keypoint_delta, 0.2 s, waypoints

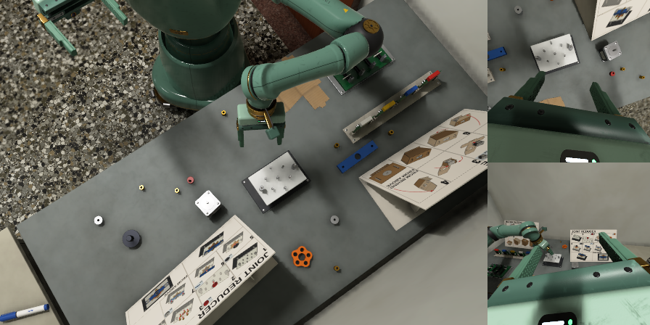R -287 721 425, 66 14 -73, -70 -22 -68, 110. L 44 1020 291, 2 93 -36, -100 0 -6, 87. Base. Camera 1241, 0 98 22, 100 0 0

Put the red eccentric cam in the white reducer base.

R499500500 L429543474563504505460505518 B500500499
